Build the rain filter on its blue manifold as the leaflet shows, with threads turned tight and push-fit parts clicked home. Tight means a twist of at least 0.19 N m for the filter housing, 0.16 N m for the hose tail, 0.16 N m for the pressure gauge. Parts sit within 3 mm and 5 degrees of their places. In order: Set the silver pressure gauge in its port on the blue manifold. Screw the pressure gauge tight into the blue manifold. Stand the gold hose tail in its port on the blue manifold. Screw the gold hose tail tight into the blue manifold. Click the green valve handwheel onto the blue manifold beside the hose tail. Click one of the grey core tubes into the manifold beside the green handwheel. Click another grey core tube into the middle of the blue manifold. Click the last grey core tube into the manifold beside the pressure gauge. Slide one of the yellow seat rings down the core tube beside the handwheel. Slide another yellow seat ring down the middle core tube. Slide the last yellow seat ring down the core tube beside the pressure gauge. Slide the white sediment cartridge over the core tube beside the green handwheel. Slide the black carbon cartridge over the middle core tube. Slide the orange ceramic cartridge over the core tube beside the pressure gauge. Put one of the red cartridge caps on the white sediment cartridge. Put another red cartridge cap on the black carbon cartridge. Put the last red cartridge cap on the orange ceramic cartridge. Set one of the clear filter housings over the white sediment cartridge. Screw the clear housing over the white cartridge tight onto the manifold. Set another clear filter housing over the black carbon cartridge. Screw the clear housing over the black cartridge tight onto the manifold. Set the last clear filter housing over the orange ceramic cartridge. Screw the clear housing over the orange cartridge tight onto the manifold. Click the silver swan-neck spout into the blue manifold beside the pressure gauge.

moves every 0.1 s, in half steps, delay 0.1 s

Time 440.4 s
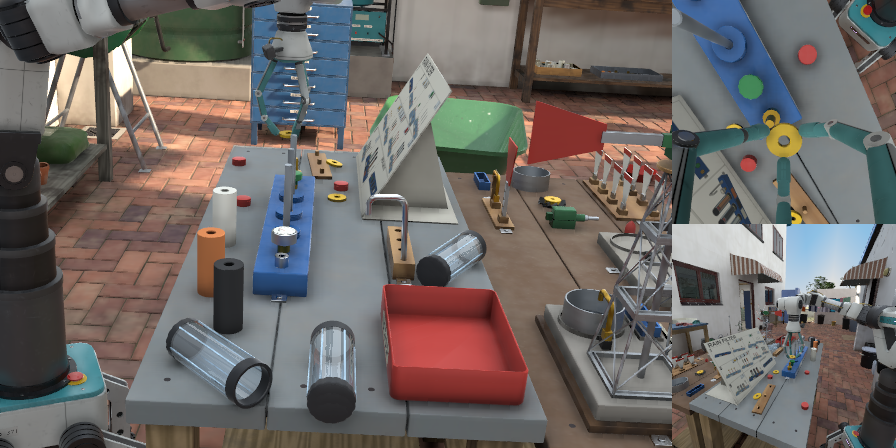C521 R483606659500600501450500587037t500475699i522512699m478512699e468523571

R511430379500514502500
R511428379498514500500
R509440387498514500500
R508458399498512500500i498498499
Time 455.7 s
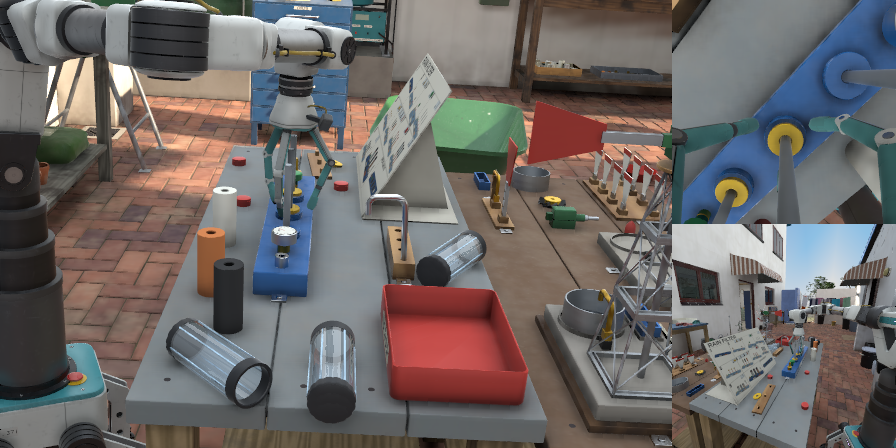C521 R486628606499600500403499478063t500462700i533519700m467519700e446544528

R498444501
R498416501
R496394499
R498378501
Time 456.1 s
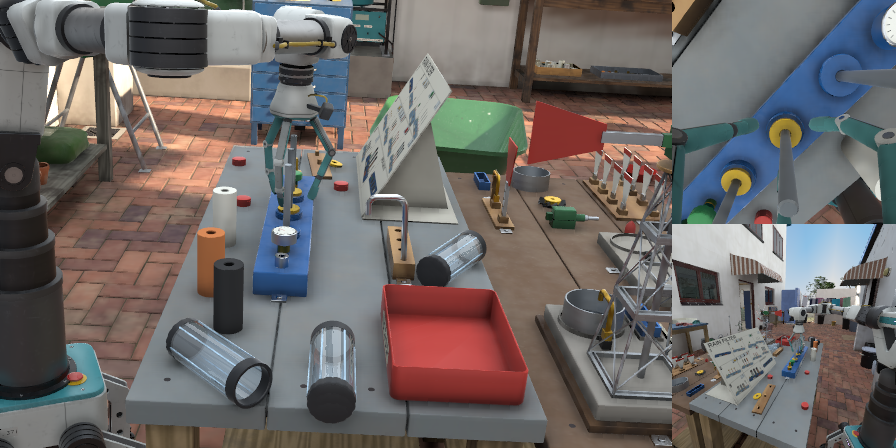C521 R486619606499600500403499478063t500462700i533519700m467519700e445542527

R496374501e496470501
R498376501e497464503
R498392501500500498500
R496414501
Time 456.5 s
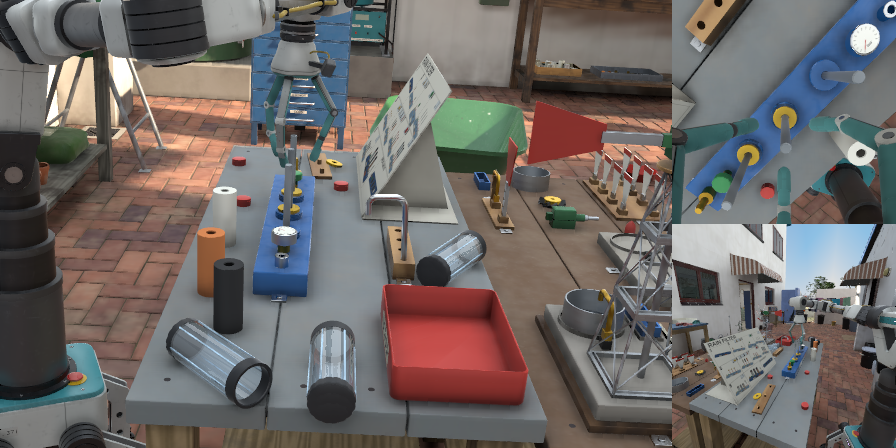C521 R486600606499600500403499478063t500462700i533519700m467519700e445536528

R496442501
R498466501
hold
hold
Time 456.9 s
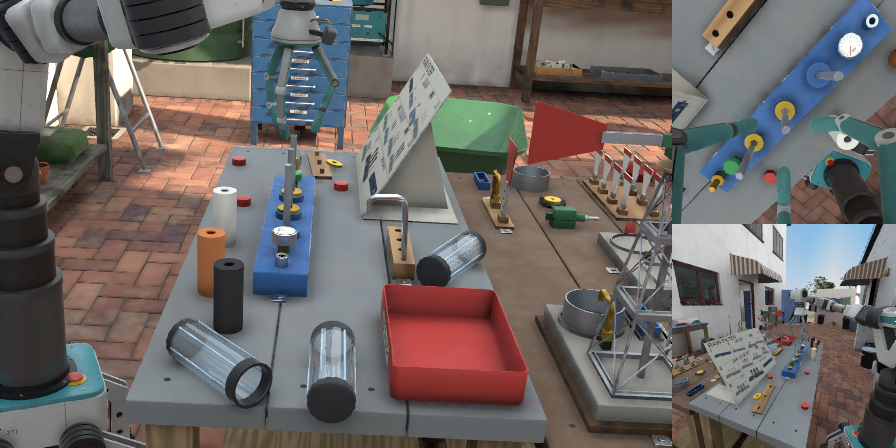C521 R486591606500600500403500478063t500462700i533519700m467519700e445534529

hold
hold
B504501500
B516505501
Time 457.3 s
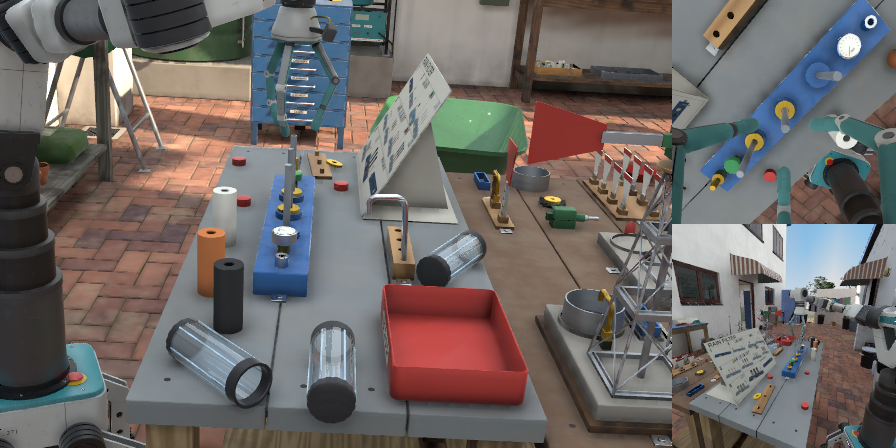C521 R486591606500600500403500478063t500462700i533519700m467519700e445534529

B529509502
B536511503
B532510502
B519506501
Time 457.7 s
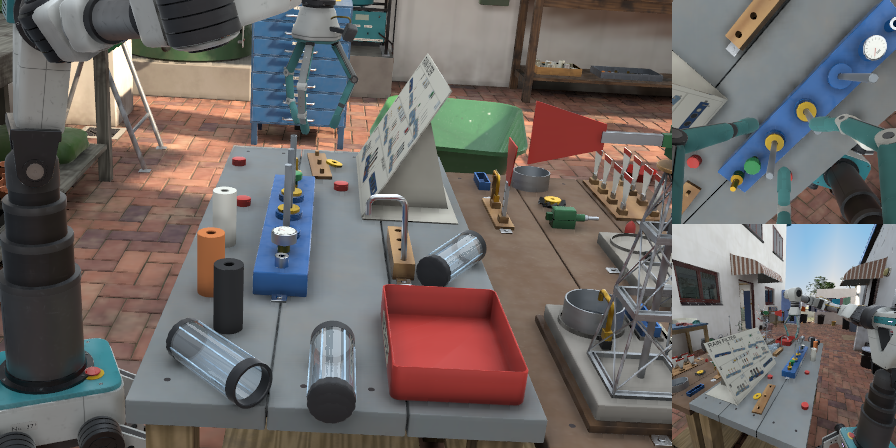C521 R497591616500600500403500477063t500462700i533519700m467519700e456534538

hold
hold
hold
hold
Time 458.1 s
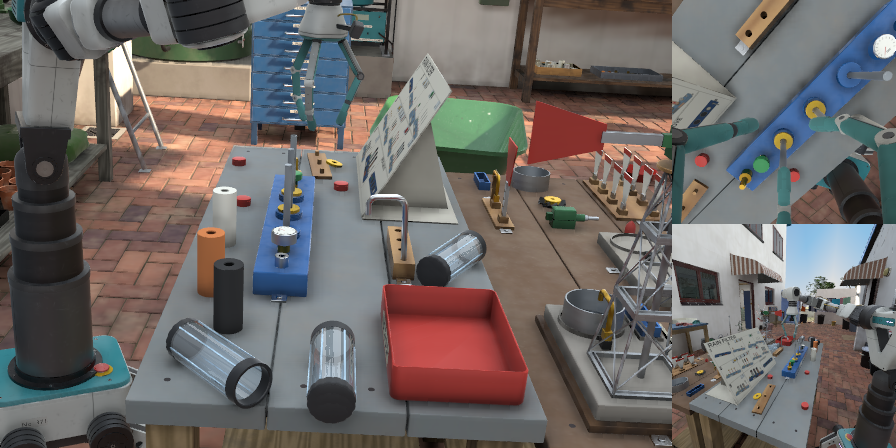C521 R498591616500600501403500477063t500462700i533519700m467519700e457535538

hold
hold
hold
hold
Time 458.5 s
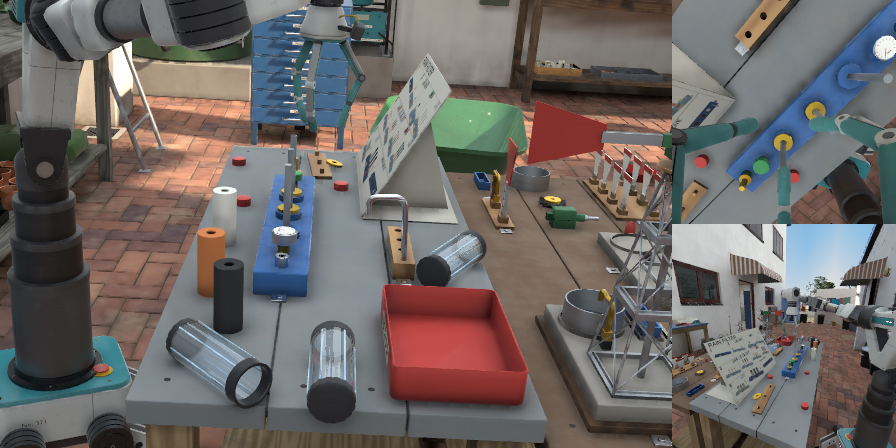C521 R498591616500600500403500477063t500462700i533519700m467519700e457534539

hold
hold
R499506520500496502500t500505500i496498500m504498500
R501516544500492502500t500504499i496498499m504498499
R505530578499486504500t500502500i498499500m502499500
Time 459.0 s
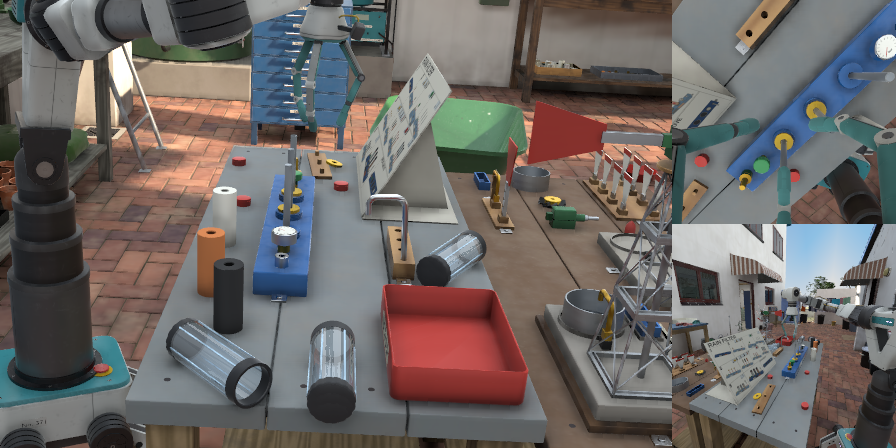C521 R498592618499600500403499475057t500466700i531517699m470518699e459534541

R507542603500480506500t500502500i497499500m502498500
R508548622500476508500t500503500i497498500m503498500
R508554632500474508500t500502500i497499500m503498500e571490603
R509554636502474509500t500499500i501500500m500501500e569496610
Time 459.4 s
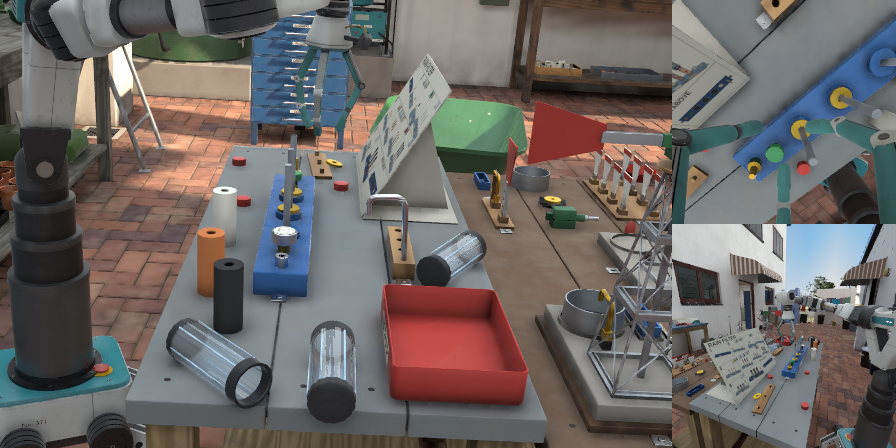C521 R499599635495600499407495464050t500468699i528516699m473516699e469531554

R509556636502474509500e564498615
R509556636502474507500t500499500m498501500
R509556636502474507500
R507556636504474507500
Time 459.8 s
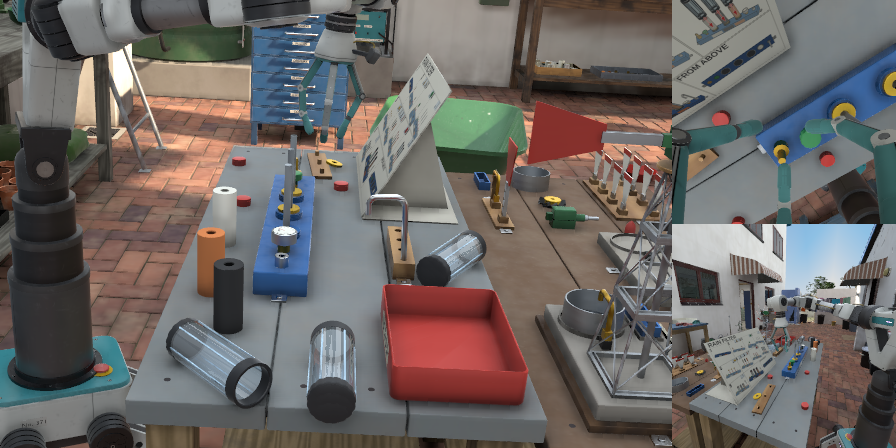C521 R501608657490600499413491451054t500467699i529516699m471517699e479531574

R509556636504474509500
R509556634504474509500
R509556636504476507500
R509556636504476507500
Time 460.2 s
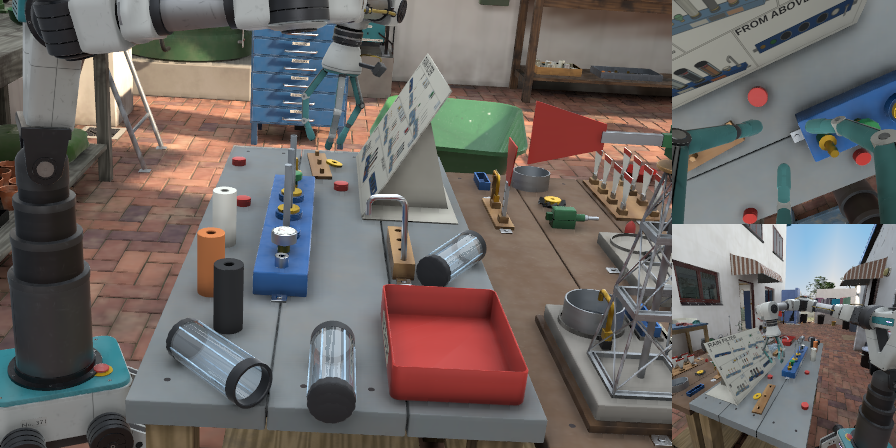C521 R502618678485599498422487439054t500467699i529516699m471517699e486537595

R507556636504476507500
R509556634506474508500
R509556634506474508500
R508554632506474508500
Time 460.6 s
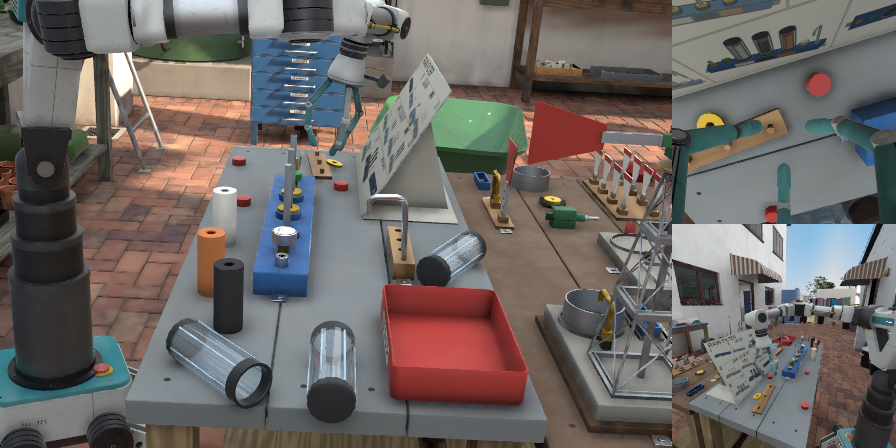C521 R504627700480598498431485429054t500467699i529516699m471517699e487545618

R508550624506476508500
R505542602505482505500
R503532577503486503500
R501518546
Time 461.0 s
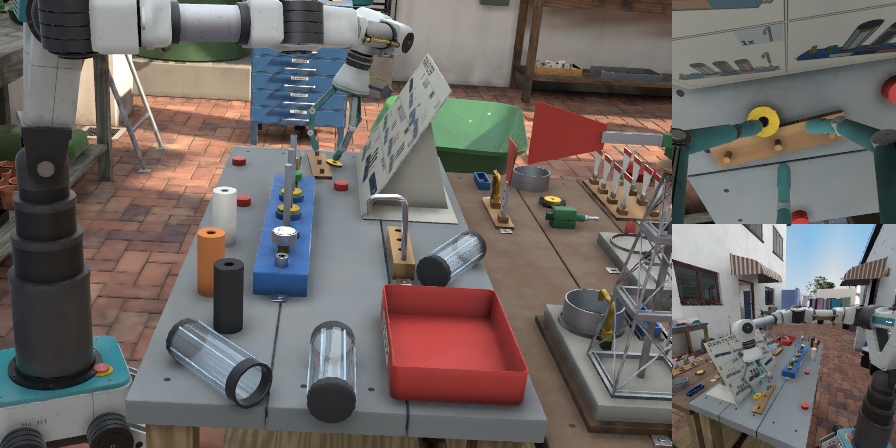C521 R505634717476597498441483421054t500467699i529516699m471517699e482553639

R498506522502496499500
hold
hold
hold
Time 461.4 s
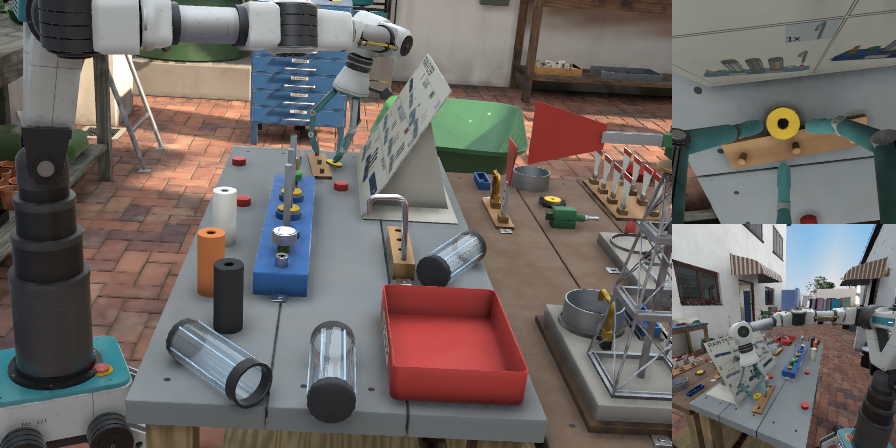C521 R505635720476597498442484420054t500467699i529516699m471517699e481554642

R501508502496518499500
R505518503492534500500
R505528503492536500500
R504528501
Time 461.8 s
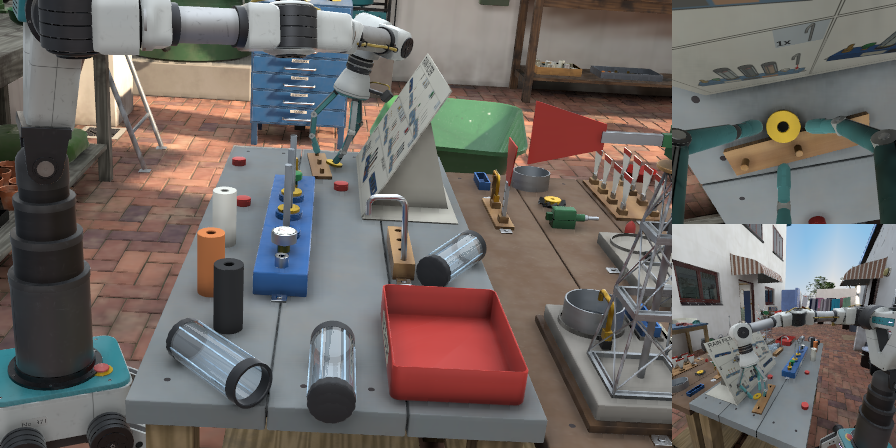C521 R506638720476597498433482428054t500467699i529516699m471517699e480556644

hold
hold
R496504499
hold
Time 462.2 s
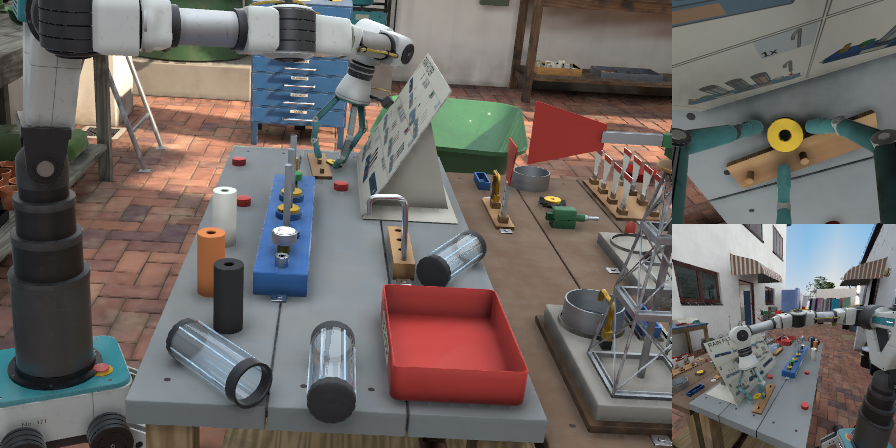C521 R507640720476597499429482432053t500468699i529516699m471517699e480557644

hold
Rt500504500i495498500m505498500
Rt500510500i490495500m509495500
Rt500511500i490494500m510494500
Rt500511500i490494500m510494500
Rt500497500i501500499m510494500
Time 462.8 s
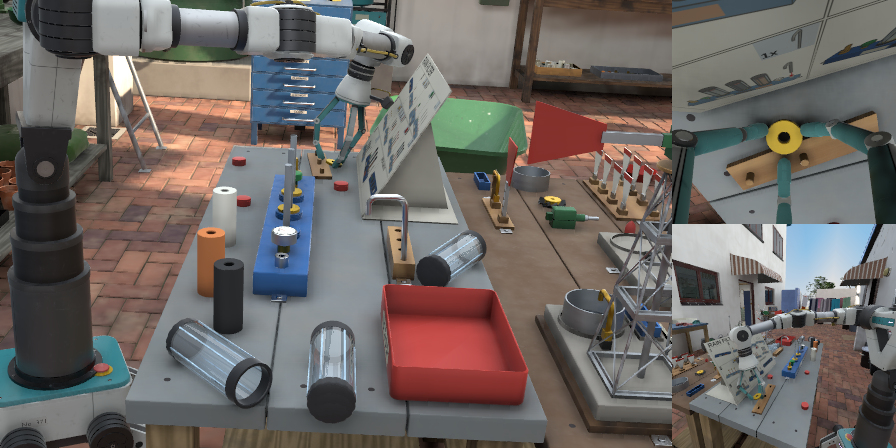C521 R507640720476597499429482432037t500475699i522514700m480512699e480557644

Rt500502499i496496498m501499499
hold
R496498501m498501499
R496496501m500500499
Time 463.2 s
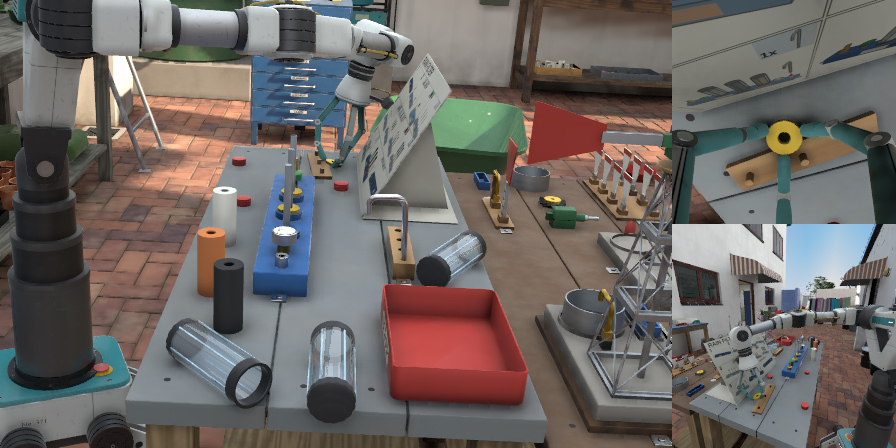C521 R507640720476597499429482432036t500475699i522514699m481511699e480557644

hold
hold
R496496499
R496494499
